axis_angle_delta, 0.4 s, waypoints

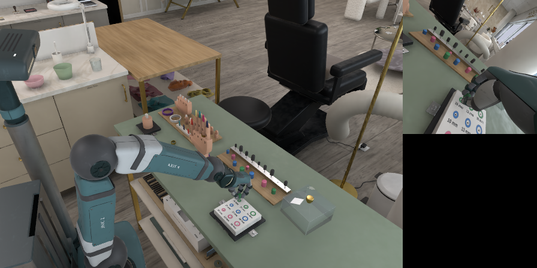R 519 117 61, 6 2 -100, 98 21 7, 3, tips 15 38 124, 24 54 125, 6 58 125. Camera 160 -538 870, 26 76 -59, 94 -33 -1

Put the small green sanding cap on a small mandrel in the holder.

position: 0.0 0.0 -0.5; rotation: -0.75 -0.22 -0.62 0.1; gripper: 0.0; thumb: 0.1 1.3 -0.4; index: -0.2 -0.6 -0.2; middle: 0.0 -0.9 -0.4
